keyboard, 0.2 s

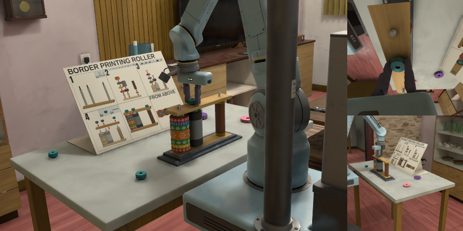R 31 317 1189, 0 100 0, -79 0 62, 28. Base. Camera 489, -2 30 96, 100 5 0

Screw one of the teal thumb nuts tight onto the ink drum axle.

> d1 w1 e6 x9
